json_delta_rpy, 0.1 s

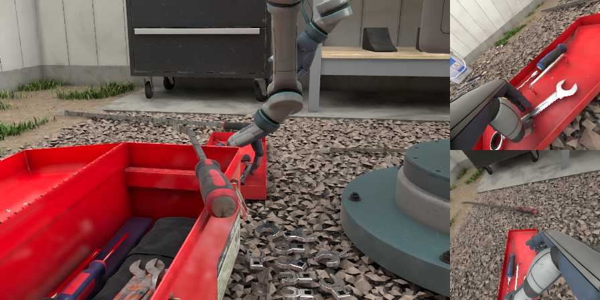R 580 -148 253, 46 71 -54, 40 -71 -59, 93, tips 15 -10 122, 21 103 119, 4 105 123, -13 105 119, -28 101 98. L 542 40 22, 2 -7 -100, -91 -41 2, 23, tips 15 -28 122, 24 -67 123, 6 -66 123, -9 -31 77, -18 -32 69. Camera -96 908 391, 60 -75 -28, -78 -63 -1

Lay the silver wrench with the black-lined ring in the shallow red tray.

{"left": {"position": {"x": 0.2, "y": -0.2, "z": 12.8}, "rotation": {"roll": 0.2, "pitch": -1.1, "yaw": 0.0}}}
